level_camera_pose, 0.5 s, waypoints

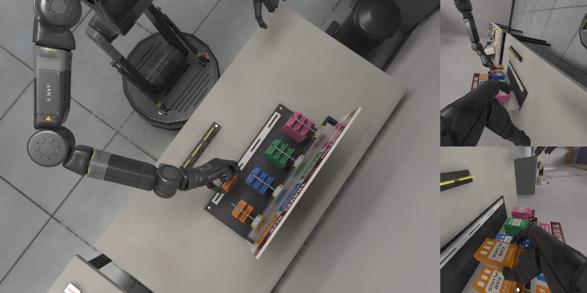R 30 1115 38, 60 67 -44, 59 0 81, 50, tips 15 14 124, 24 79 125, 6 79 125, -10 43 56, -22 42 51. L 178 1100 594, 53 75 -40, 60 0 80, 96, tips 15 12 123, 24 -106 124, 7 -107 125, -10 -40 65, -21 -39 59. Base. Camera 1302, 0 99 13, 100 0 0
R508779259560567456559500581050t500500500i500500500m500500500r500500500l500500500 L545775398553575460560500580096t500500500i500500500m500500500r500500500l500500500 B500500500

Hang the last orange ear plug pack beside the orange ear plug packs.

R504778247560567457559500581035t500515498i500493499m500492498 Lt500499500m500500499
